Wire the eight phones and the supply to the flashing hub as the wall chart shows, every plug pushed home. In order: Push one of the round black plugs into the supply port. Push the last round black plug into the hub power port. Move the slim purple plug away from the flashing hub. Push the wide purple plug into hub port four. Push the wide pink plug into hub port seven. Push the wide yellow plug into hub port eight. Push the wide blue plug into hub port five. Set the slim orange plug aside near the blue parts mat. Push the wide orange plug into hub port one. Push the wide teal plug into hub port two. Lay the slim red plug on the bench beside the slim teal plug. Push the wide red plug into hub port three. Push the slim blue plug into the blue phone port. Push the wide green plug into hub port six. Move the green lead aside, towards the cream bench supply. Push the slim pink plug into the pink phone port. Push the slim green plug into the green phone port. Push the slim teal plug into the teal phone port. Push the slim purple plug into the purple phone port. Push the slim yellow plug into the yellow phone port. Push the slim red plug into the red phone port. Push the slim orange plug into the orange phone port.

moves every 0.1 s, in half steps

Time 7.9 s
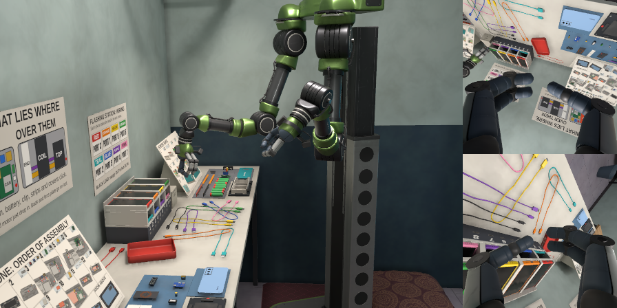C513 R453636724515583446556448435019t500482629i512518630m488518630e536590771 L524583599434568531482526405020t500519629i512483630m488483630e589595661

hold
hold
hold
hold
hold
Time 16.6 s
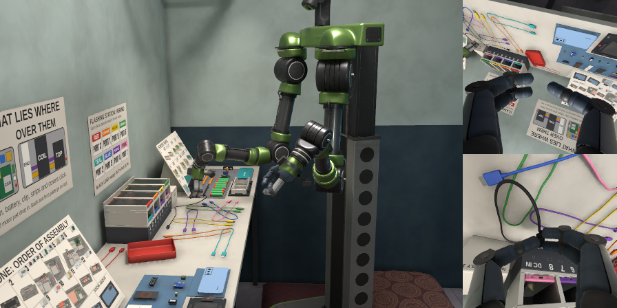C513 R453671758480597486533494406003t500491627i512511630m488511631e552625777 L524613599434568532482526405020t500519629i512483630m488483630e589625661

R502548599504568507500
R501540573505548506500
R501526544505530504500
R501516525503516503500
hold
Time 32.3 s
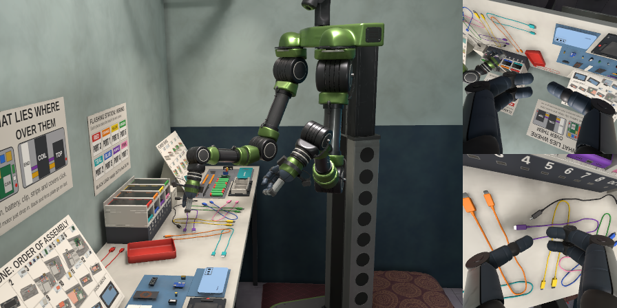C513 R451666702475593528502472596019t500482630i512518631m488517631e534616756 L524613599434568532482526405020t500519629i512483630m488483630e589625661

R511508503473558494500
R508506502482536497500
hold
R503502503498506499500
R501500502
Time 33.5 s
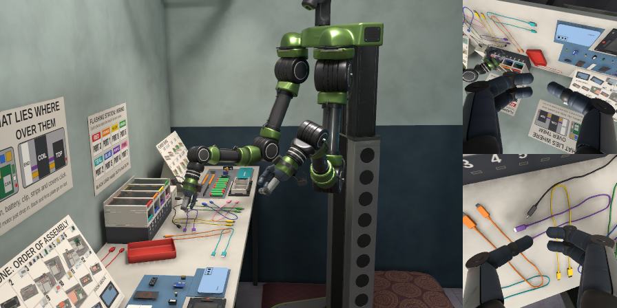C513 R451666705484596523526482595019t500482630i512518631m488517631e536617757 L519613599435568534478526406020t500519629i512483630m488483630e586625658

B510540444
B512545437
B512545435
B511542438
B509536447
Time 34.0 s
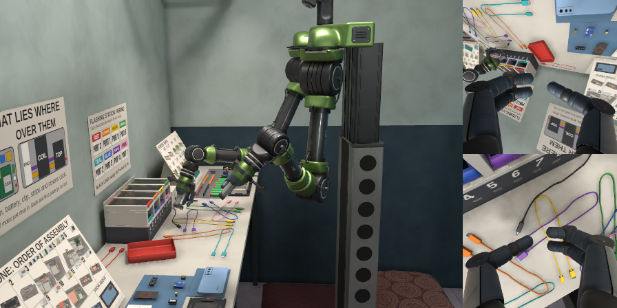C513 R447667714489596527547481586019t500482630i512518631m488517631e542617747 L488614595445568548457527414020t500519629i512483630m488483630e567625639

B506527460
B504515477
hold
hold
hold
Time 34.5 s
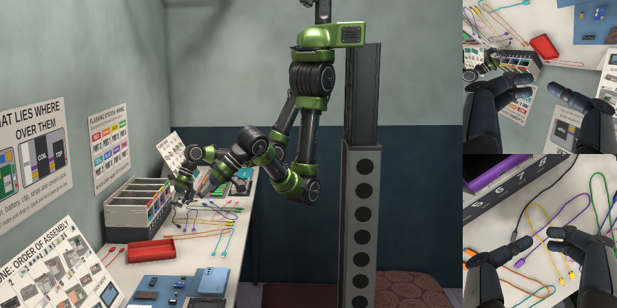C513 R446666720491596527554481582019t500482630i512518631m488517631e543617744 L478613598449568552450526417020t500519629i512483630m488483630e560625635

hold
hold
R502506486490512497500
R504510478480524496500
R503516468469538493500
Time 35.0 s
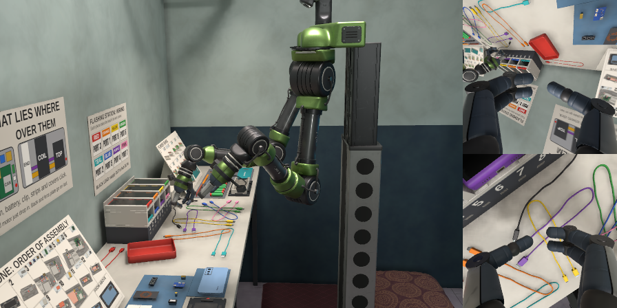C513 R446667717494597523559485580019t500482630i512518631m488517631e543617744 L478614597449568552451526417020t500519629i512483630m488483630e560625634

R499522462460548488500
R486528462457552483500
R474530467456552480500
R471526477466542481500
R477520485475530486500
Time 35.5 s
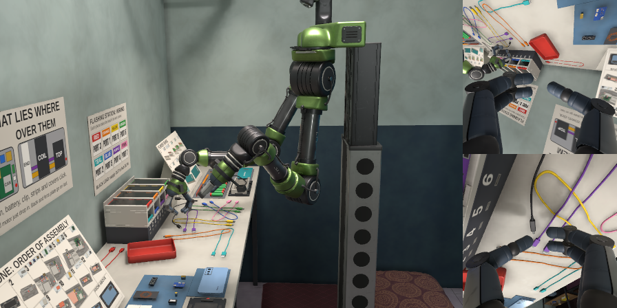C513 R443673709510599492583496555019t500482630i512518631m488517631e536614744 L478613598449568552451526417020t500519629i512483630m488483630e560625634

R488512492484518491500 L503500503
R495508496491510495500
R498504499
hold
hold
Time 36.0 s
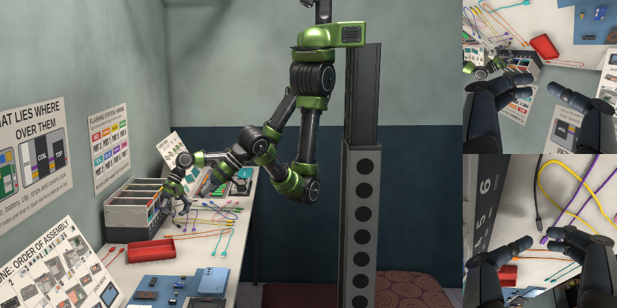C513 R441675707513598484588496548019t500482630i512518631m488517631e533612744 L478613598449568552451526417020t500519629i512483630m488483630e560625635

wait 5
R501500502
hold
hold
R504518501499498502500
R504536501499496502500
R504548499
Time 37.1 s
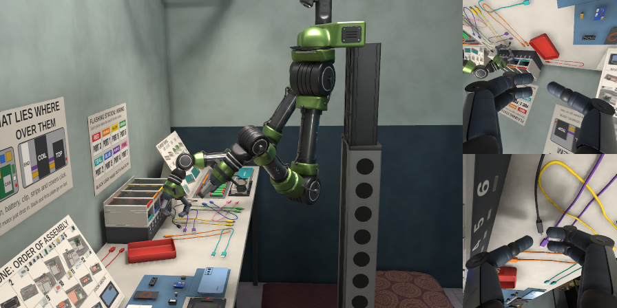C513 R441677707513598484587496549019t500482630i512518631m488517631e533612744 L478613598449568552451526417020t500519629i512483630m488483630e560625635

R502546501
R502540501
R504532501
R502522501
R502514501
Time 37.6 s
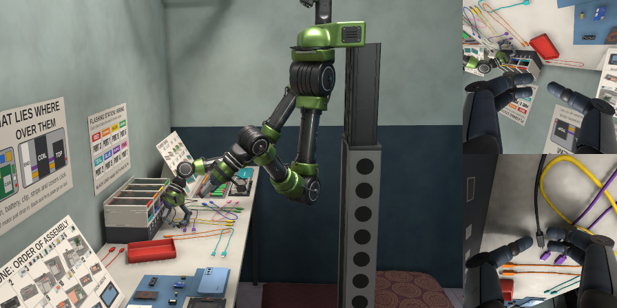C513 R441686707513598484587496550019t500482630i512518631m488517631e531611744 L478613598449568552451526417020t500519629i512483630m488483630e560625635

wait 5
Rt500499501
hold
Rt500498501
hold
hold
R503504503500498500500
R505502504500496500500t500503501i500496500m500496500
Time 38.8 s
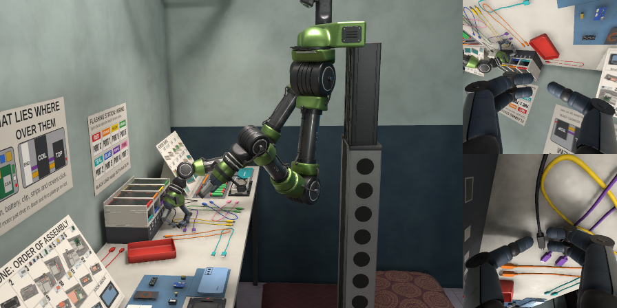C513 R441686707513598484587497550019t500482629i512517630m488517631e531611744 L478613598449568552451526417020t500519629i512483630m488483630e560625635

Rt500504500i500495500m500495500
Rt500505500i500495500m500495500
Rt500505500i500495500m500495500
R503502503t500505500i500495500m500495500
Rt500499500i500495500m500499500
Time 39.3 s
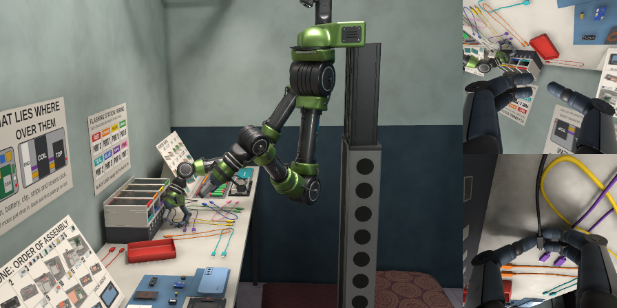C513 R441686707513598484586497551008t500487629i512512631m488512631e531611744 L478613598449568552451526417020t500519629i512483630m488483630e560625635

Rt500502499i500499499m500498499
Rt500507495i500495497m500494496
Rt500513492i500493495m500491495
Rt500515490i500490494m500489494
R501496502t500514490i500488493m500488493
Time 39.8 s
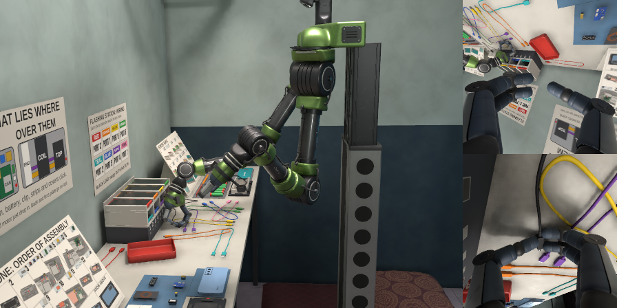C513 R442686707513598484586497551004t500490627i512511630m488511630e531611744 L478613598449568552451526417020t500519629i512483630m488483630e560625635

R501488504m500487493
R498476508
R499466510502496501500t500513491
R512460510513474506500
R525458506523448513500
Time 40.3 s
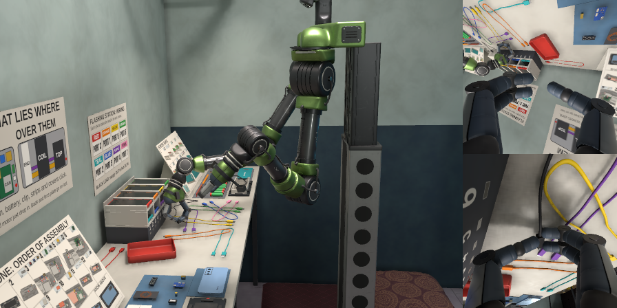C513 R442680709513598487583496555003t500491627i512510631m488511630e533612745 L478613598449568552451526417020t500519629i512483630m488483630e560625635

R536456505534428520500
R539456508537420524500
R538456511539418522500
R536458513538416520500
R531462516539416518500
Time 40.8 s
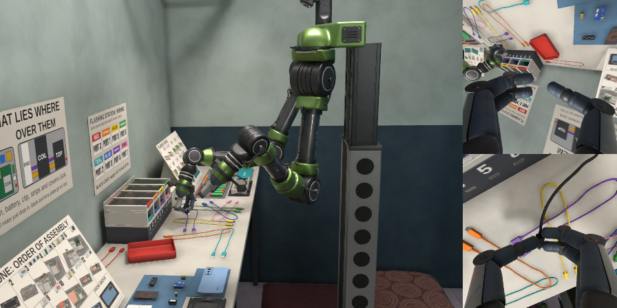C513 R448671711496599515545488589003t500491627i512510631m488511630e542617743 L478613598449568552451526417020t500519629i512483630m488483630e560625635

R528468517539414516500
R527472521540414514500
R525476522538414511500
R522480525539414510500
R519482527539414508500
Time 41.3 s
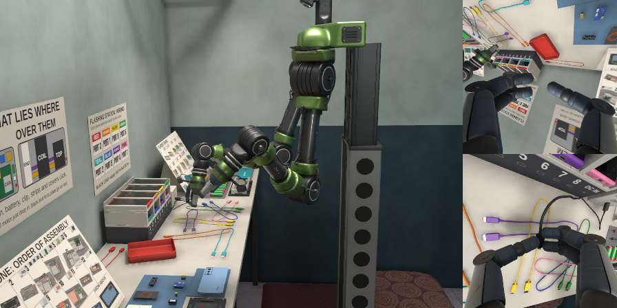C513 R454663716465588532478459588003t500491627i512510631m488511631e550620744 L478613598449568552451526417020t500519629i512483630m488483630e560625635

R514486529540414506500
R512490531539414503500
R507492533538414499500
R506494535539414497500
R501498538539414495500
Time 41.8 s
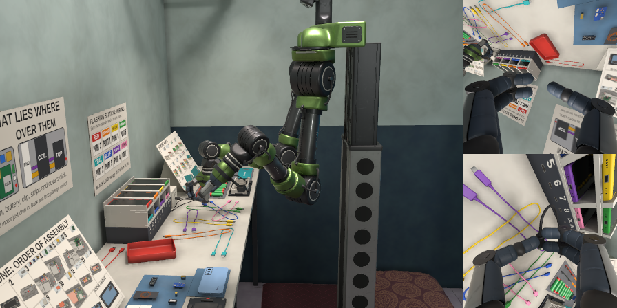C513 R456660723442578525434437541003t500491627i512511631m488511631e556622746 L478613598449568552451526417020t500519629i512483630m488483630e560625635

R501502538540414493500
R498506541538416491500
R496508543539418489500
R491512543538418484500
R489518543539418482500
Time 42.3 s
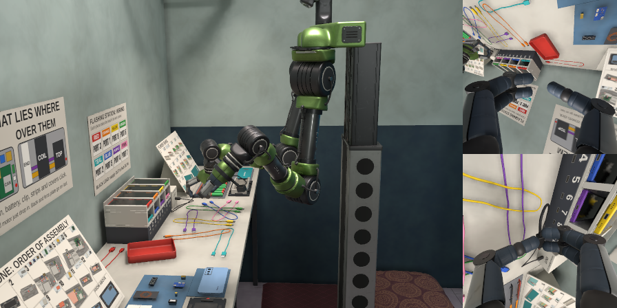C513 R454661732437577507424441472003t500491627i512511631m488510631e558623748 L478613598449568552451526417020t500519629i512483630m488483630e560625634

R487524544540418479500
R485528543540418477500
R485536543539418474500
R485542543540418472500
R483550543538418472500
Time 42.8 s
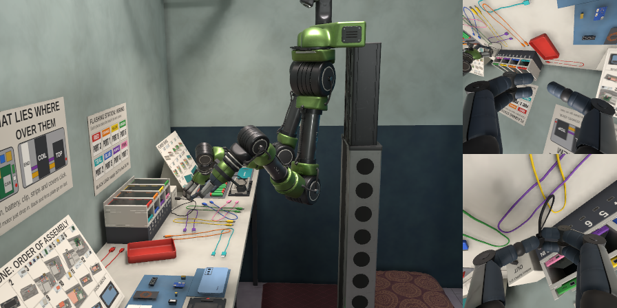C513 R451668741453588495453470417003t500491627i512511631m488510631e553621749 L478613598449568552451526417020t500519629i512483630m488483630e560625635

R484552539538422472500
R488546532530436476500
R493534523522454482500
R498522514514472488500
R500514508508484494500
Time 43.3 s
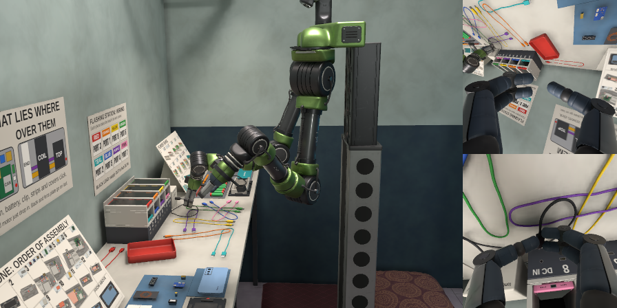C513 R448677748471596497493495400003t500491627i512511631m488510631e548620749 L478613598449568552451526417020t500519629i512483630m488483630e560625635

hold
hold
hold
hold
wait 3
R467500505500498500500
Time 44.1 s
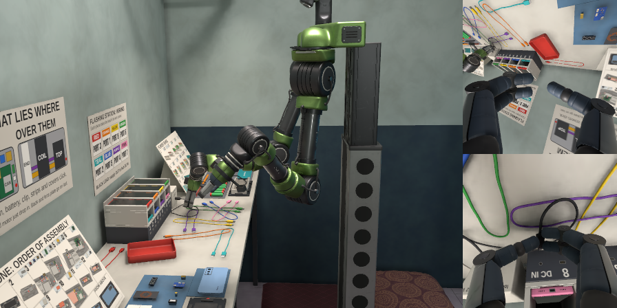C513 R448678748472596498496497400003t500491627i512511631m488510631e548620749 L478613598449568552451526417020t500519629i512483630m488483630e560625635

R435500508500496500500
R424500509
R441500509
R463500506
R478498504
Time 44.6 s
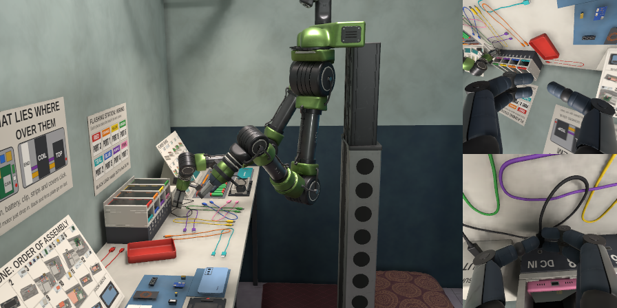C513 R435678749473596498498497400003t500491627i512511631m488510631e535613748 L478614598449568552451526417020t500519629i512483630m488483630e560625635

R487500502
R489500503
R491502503
R491500503
hold
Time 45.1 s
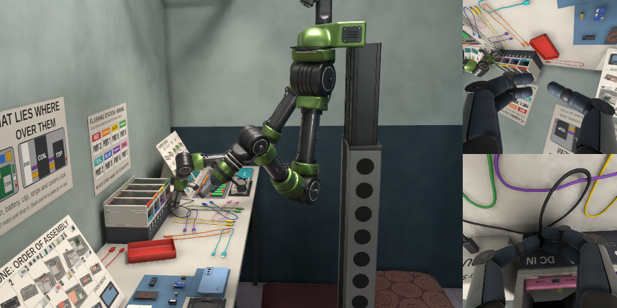C513 R433678749473596498498497400003t500491626i512511631m488511631e532612747 L478613598449568552451526417020t500519629i512483630m488483630e560625635

R495500503
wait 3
R493500504
R488500505
R484500504
R482500503
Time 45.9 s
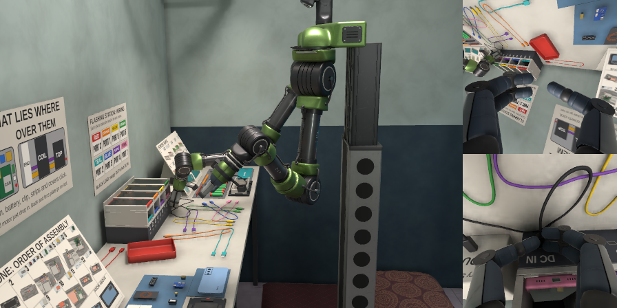C513 R432678750473596498498497400002t500491626i512511631m488511631e531611747 L478613598449568552451526417020t500519629i512483630m488483630e560625635

R486500504
hold
R495500503
R498500501t500512492i500487492m500487492
R499500502t500508495i500491494m500491494
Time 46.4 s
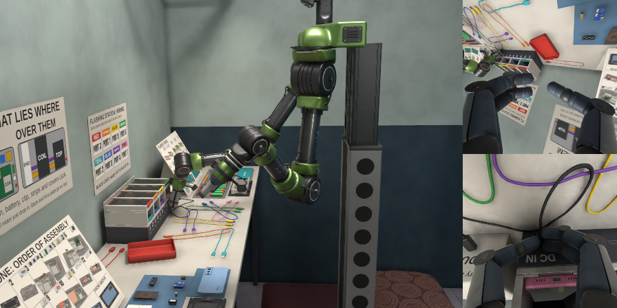C513 R431678750472596498498497400003t500491626i512511631m488511631e530610747 L478613598449568552451526417020t500519629i512483630m488483630e560625634

Rt500500501i500498498m500498498
Rt500494503i500503499m500503499
Rt500492504i500504500m500504500
Rt500492503i500504500m500504500
Rt500496501i500503500
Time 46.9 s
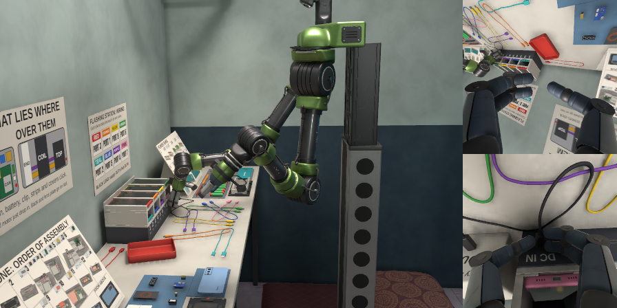C513 R431678750472596498498497400013t500484629i512515631m488514630e530611747 L478613598449568552451526417020t500519629i512483630m488483630e560625635

R508500500t500499500m500501500
R513500500t500501500i500501500
R513502500i500499500
hold
R504502501
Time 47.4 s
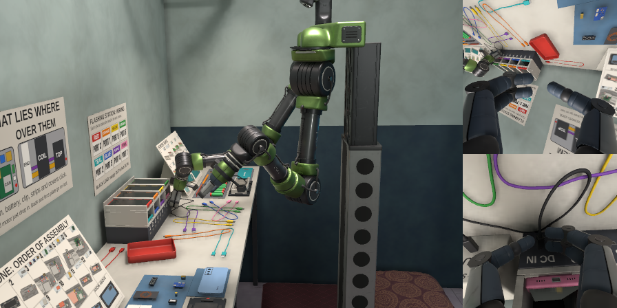C513 R432678750472596498498497400014t500484630i512515630m488515630e532612747 L478613598449568552451526417020t500519629i512483630m488483630e560625635

Rt500504500i500496500m500496500
Rt500505500i500495500m500495500
Rt500505500i500495500
Rt500505500i500495500m500495500
Rt500500499i500495500m500501500
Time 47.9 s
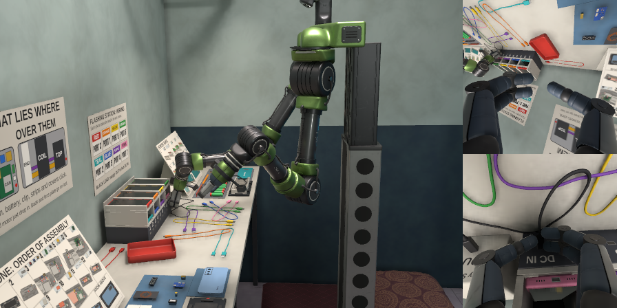C513 R432678750472596498498497400006t500488630i512510631m488511631e532612747 L478613598449568552451526417020t500519629i512483630m488483630e560625635

Rt500504498i500498499m500497499
R501502502t500505497i500497498m500496498
R497502503
R493502502
R489500503
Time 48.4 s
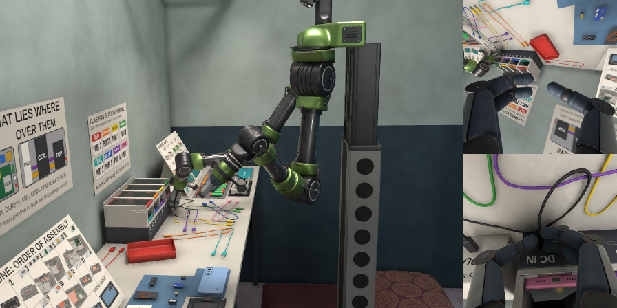C513 R432678750472596498498497400004t500489629i512509631m488511631e531611747 L478613598449568552451526417020t500519629i512483630m488483630e560625635

R486500504t500505497i500497498
R484502504t500505497m500495498
R482502503
hold
R482500505t500503499i500497499m500496499
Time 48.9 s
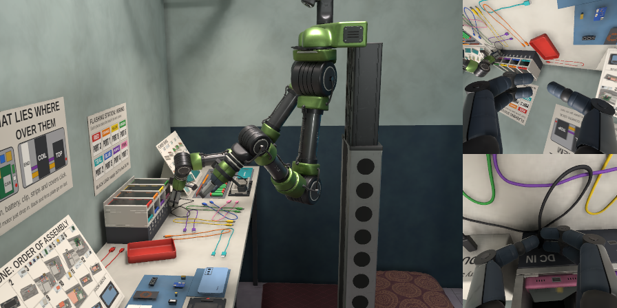C513 R432678750473596498498497400003t500490628i512510630m488511630e530610747 L479613598449568552450526417020t500519629i512483630m488483630e560625634

hold
R484500504
R491500503
R497500503
R499500502
hold
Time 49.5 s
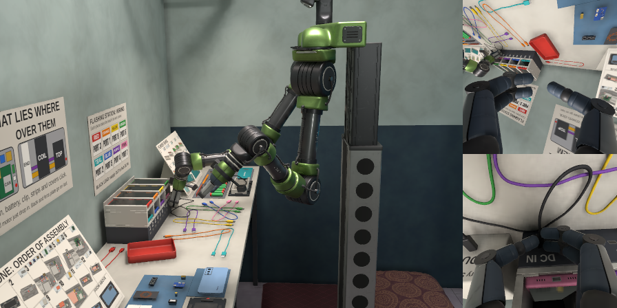C513 R432678750472596498498497400003t500490629i512510630m488511631e531611747 L478613598449568552451526417020t500519629i512483630m488483630e560625634

hold
hold
Rm500496498
Rt500501499i500500499m500498498
Rt500495500i500504500m500503499
Rt500492501i500508501m500506500
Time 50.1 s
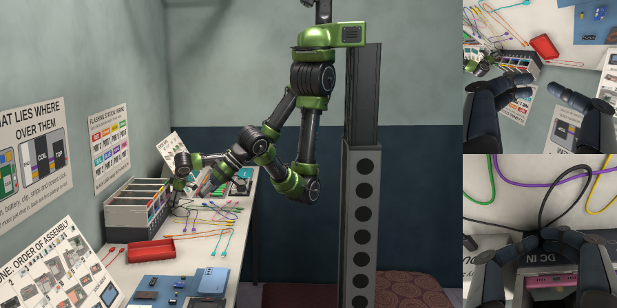C513 R432678750472596498498497400005t500489629i512510630m488512630e531611747 L478613598449568552451526417020t500519629i512483630m488483630e560625635

Rt500492501i500508501m500506500
Ri500508501
Ri500503500
hold
Ri500499500
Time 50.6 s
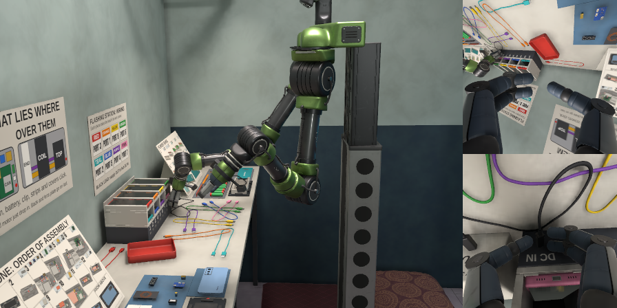C513 R431678750472596498498497400020t500481630i512519631m488518631e531611747 L478613598449568552451526417020t500519629i512483630m488483630e560625635

R508488502
R512474502
R516460501
R521454494500496500500
R530460463499472496500
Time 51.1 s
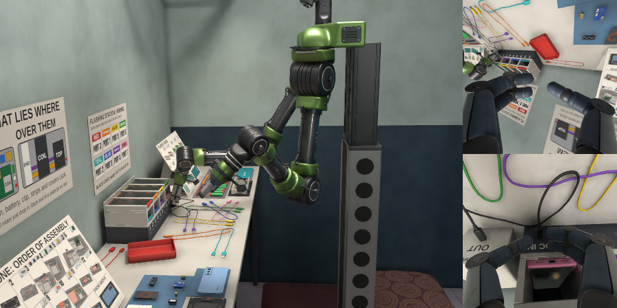C513 R434671749472596497500497400020t500481630i512518630m488518631e534613748 L478613598449568552451526417020t500519629i512483630m488483630e560625635

R540474429498444491500
R543486404499420489500
R541494399500412492500
R534498400503408497500
R528502400504408501500
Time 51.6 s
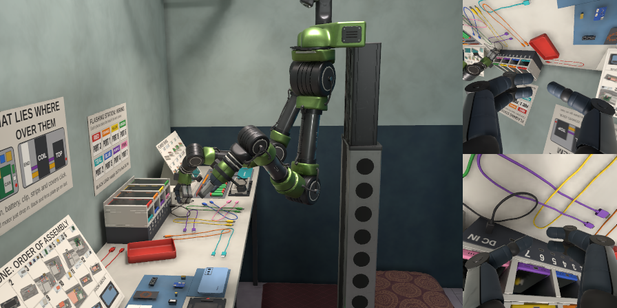C513 R443668727485598485558496419020t500481630i512518630m488518631e544618745 L478613598449568552451526417020t500519629i512483630m488483630e560625635

R524506401503406503500
R523512402504408507500
R523518402505408512500
R522524404504412514500
R519526422504428514500
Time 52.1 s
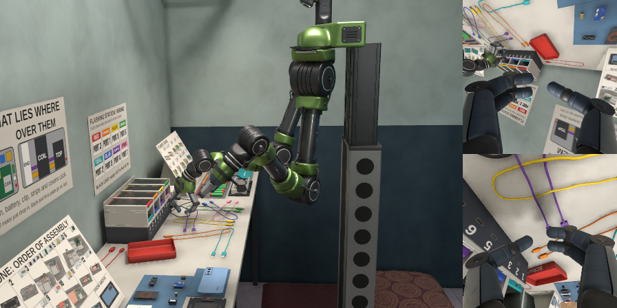C513 R447671705491598481597504476020t500481630i512518630m488518631e550620743 L478613598449568552451526417020t500519629i512483630m488483630e560625635

R513524443500448513500
R510518467500468508500
R506510481499482504500
R504506493499492502500
hold
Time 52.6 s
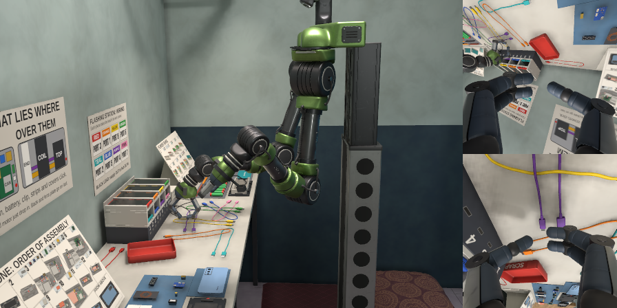C513 R449674698490597480600509497020t500481630i512518630m488518631e551620743 L478613598449568552451526417020t500519629i512483630m488483630e560625635

hold
hold
hold
R494520498t500494500i500506500m500506500
R487538496
R489550497
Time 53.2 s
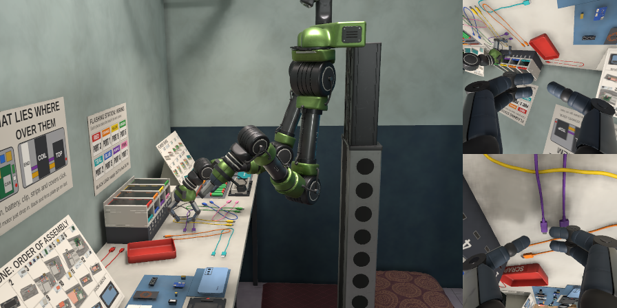C513 R447678698491598480600509497029t500476630i512522631m488522631e550620742 L478613598449568552451526417020t500519629i512483630m488483630e560625635

R494550498
R500540500
R504528501
R510514501
R516508501
